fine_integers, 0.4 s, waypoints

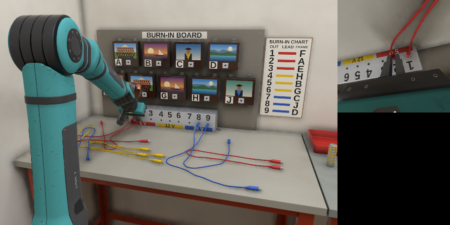R 749 197 849, 71 10 -70, -14 99 0, 10. Camera -325 -465 1277, 86 41 -30, 43 -90 -1
74903,19720,84926,-1660,23368,727,1005

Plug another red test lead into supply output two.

76211,19940,84510,-1659,23363,733,11
